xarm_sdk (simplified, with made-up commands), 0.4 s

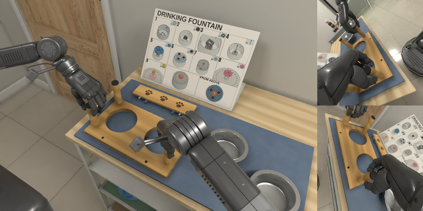R 404 -146 107, 0 -2 -100, 71 70 -1, 29, tips 14 25 124, 22 70 125, 4 69 124, -13 68 122, -28 69 110. L 413 153 109, -1 0 -100, 2 100 0, 30, tips 16 -23 124, 21 -68 125, 3 -69 125, -12 -65 122, -28 -67 109. Base. Camera 64 -334 681, 59 37 -71, 51 -86 -2
right.set_servo_cartesian([404.3, -146.3, 107.3, -179.4, 0.6, 134.8])
right.set_gripper_position(257)
right.move_thumb(13.8, 25.2, 123.6)
right.move_index(21.9, 69.5, 124.9)
right.move_middle(3.7, 69.0, 124.1)
right.move_ring(-12.5, 68.0, 121.7)
right.move_little(-28.0, 69.3, 109.7)
left.set_servo_cartesian([412.7, 152.7, 108.6, 180.0, -0.7, 179.0])
left.set_gripper_position(270)
left.move_thumb(16.3, -22.9, 124.0)
left.move_index(21.5, -68.0, 125.0)
left.move_middle(3.3, -68.8, 124.8)
left.move_ring(-12.3, -65.4, 121.7)
left.move_little(-28.2, -67.1, 109.5)
base.move(0.0, 0.0, 0.0)

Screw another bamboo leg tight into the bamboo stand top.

right.set_servo_cartesian([405.7, -145.8, 106.9, -179.6, 0.0, 178.9])
right.set_gripper_position(303)
right.move_thumb(14.4, 22.2, 123.5)
right.move_index(21.4, 70.7, 124.9)
right.move_middle(3.8, 71.5, 124.5)
right.move_ring(-12.5, 71.2, 121.7)
right.move_little(-28.0, 74.1, 108.7)
left.set_servo_cartesian([412.9, 153.4, 107.5, 180.2, -0.3, 222.7])
left.set_gripper_position(301)
left.move_thumb(15.9, -21.6, 124.1)
left.move_index(21.5, -70.5, 125.1)
left.move_middle(4.4, -71.0, 124.8)
left.move_ring(-12.3, -72.1, 121.7)
left.move_little(-27.2, -74.1, 109.5)
base.move(0.0, 0.1, 0.0)
